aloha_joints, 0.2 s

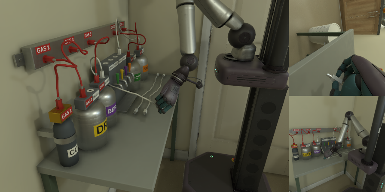R joints -6 51 36 129 15 -36 -110, 390 275 74, 66 -8 -74, -13 96 -23, 4, tips 19 32 108, 19 58 109, 7 45 63, -10 43 56, -22 42 51. Torso joints 698. Base. Camera 250 1084 508, 22 -88 -41, -97 -24 0
[-0.110, 0.892, 0.634, 2.258, 0.257, -0.635, -1.925, 0.04, 0.019, 0.032, 0.108, 0.019, 0.058, 0.109, 0.007, 0.045, 0.063, -0.010, 0.043, 0.056, -0.022, 0.042, 0.051, 0.698, 0.000, 0.000, 0.000]

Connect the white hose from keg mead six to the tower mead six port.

[-0.166, 0.708, 0.685, 2.343, 0.395, -0.774, -1.894, 0.00, 0.020, 0.056, 0.092, 0.023, 0.036, 0.092, 0.007, 0.045, 0.063, -0.010, 0.044, 0.056, -0.022, 0.042, 0.051, 0.698, 0.000, 0.000, 0.000]
